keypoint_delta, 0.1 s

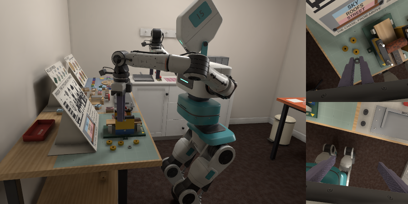R 22 245 1336, 0 100 0, -29 0 96, 128. L -124 352 837, 0 100 0, 12 0 99, 16. Base. Camera 1327, 2 31 95, 100 -5 0

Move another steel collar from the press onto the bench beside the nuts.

R500500500 L510542467497500483501500514 B500500500
